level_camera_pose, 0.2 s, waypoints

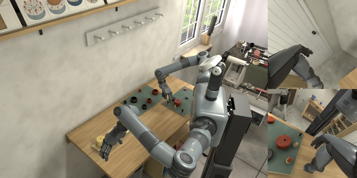R 285 1176 1449, -1 100 0, 53 0 -85, 68, tips 17 4 123, 27 89 125, 6 89 124, -13 40 66. L -95 938 748, 0 100 1, 74 0 67, 96, tips 17 13 122, 29 -106 123, 6 -107 125, -18 -107 121. Camera 2169, 1 60 80, 100 -2 0
R571794612499600500553500415068t500500500i500500500m500500500r500500500 L476735437500600501574500567096t500500500i500500500m500500500r500500500

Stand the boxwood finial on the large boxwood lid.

R589799612500600500572500431068
